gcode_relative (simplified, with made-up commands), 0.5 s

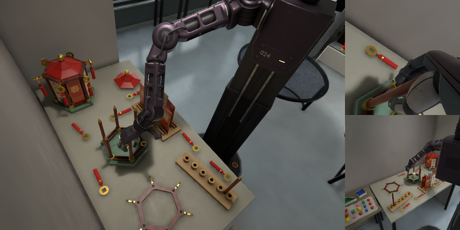R 555 -311 152, 0 0 -100, 84 -54 0, 24, tips 13 21 104, 20 58 105, 5 58 105, -8 34 55, -18 34 48. Base. Camera 853 -21 910, -57 -25 -78, -54 83 12

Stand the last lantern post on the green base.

G91 G1 X-0.2 Y0.3 Z37.9 A0.0 B0.0 C0.0 S24.7
M100 (ring) 0.0 0.0 1.0
M100 (little) 0.3 -0.4 1.0
